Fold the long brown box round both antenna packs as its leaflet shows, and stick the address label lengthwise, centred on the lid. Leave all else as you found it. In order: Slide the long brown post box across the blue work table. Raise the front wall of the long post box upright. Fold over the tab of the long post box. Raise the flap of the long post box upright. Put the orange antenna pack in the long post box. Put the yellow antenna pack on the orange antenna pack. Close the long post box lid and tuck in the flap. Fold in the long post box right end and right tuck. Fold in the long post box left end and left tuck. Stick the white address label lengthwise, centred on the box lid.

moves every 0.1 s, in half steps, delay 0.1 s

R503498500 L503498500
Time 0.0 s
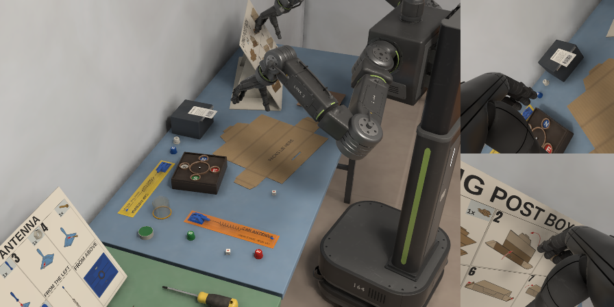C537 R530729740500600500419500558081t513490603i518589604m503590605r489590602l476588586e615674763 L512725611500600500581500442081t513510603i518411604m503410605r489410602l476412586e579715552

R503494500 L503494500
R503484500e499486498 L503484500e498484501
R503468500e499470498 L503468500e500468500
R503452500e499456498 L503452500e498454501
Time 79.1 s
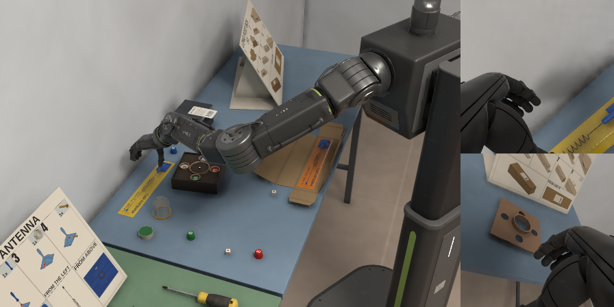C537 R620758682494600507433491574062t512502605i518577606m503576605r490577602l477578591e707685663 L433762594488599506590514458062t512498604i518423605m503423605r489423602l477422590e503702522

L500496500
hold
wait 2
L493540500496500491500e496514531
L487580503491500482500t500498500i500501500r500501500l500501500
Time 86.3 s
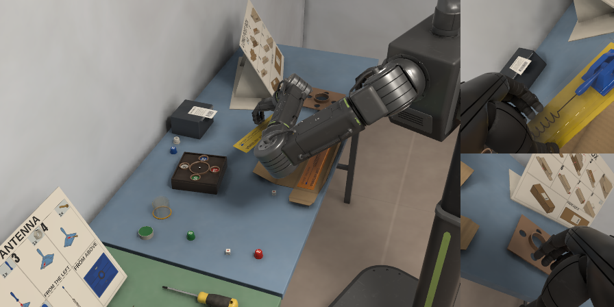C537 R612758678493600505419491558062t512502605i518577606m503576605r490577602l477578591e702685677 L525754626495600504576507436039t512486604i518434605m503435605r490435602l477438592e526717537

B472469575
B474471571
B476474564
B480478554
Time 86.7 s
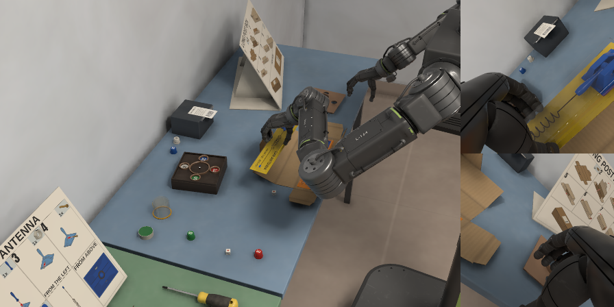C537 R605758673492600504408491539062t512502605i518577606m503576605r490577602l477578591e693685691 L532754603494600503588507453039t512486604i518434605m503435605r490435602l477438592e552717516

B484483542
B489489529
B494495514
hold
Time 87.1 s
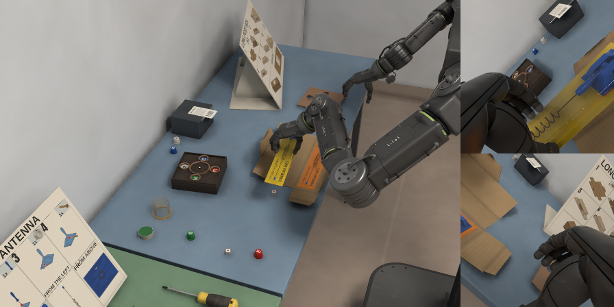C537 R602758670491600503405491529062t512502605i518577606m503576605r490577602l477578591e686685698 L537754592494600502593507464039t512486604i518434605m503435605r490435602l477438592e569717507

hold
L500500497
hold
hold
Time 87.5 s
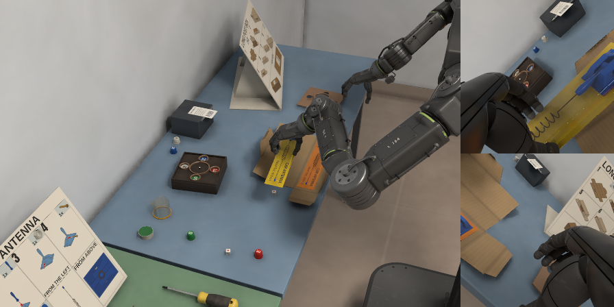C537 R602758669492600503405491529062t512502605i518577606m503576605r490577602l477578591e686685699 L536754592494600502593507464039t512486604i518434605m503435605r490435602l477438592e570717506

hold
hold
hold
L527518525504506505500
L553536553504510509500
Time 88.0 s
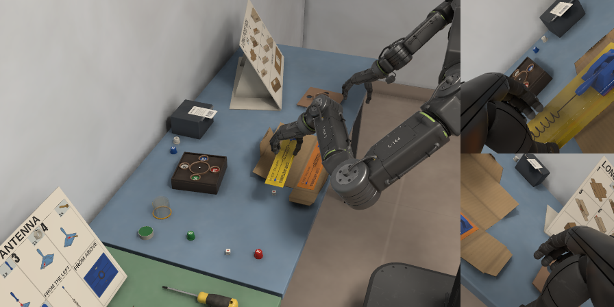C537 R602758669492600503405491529062t512502605i518577606m503576605r490577602l477578591e686685699 L537754592494600502593507464039t512486604i518434605m503435605r490435602l477438592e569717506

L575550571505514514500
L578552576507514515500
L578552576508516514500e528542554
L576552573507514512500e528538557
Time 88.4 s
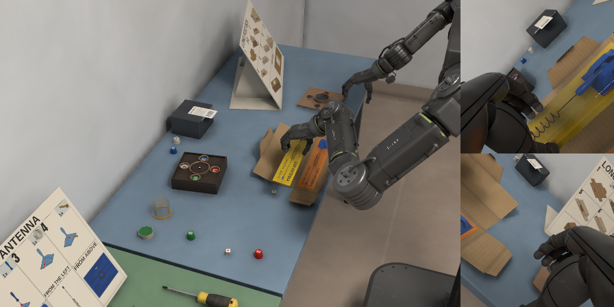C537 R602758669492600503405491529062t512502605i518577606m503576605r490577602l477578591e686685699 L546762603487599506589514458039t512486604i518435605m503435605r490435602l477439592e573724513

L564544562502508503500
L552536548498498494500
L545526546495494486500e546540560
L539526541492492483500e613580562
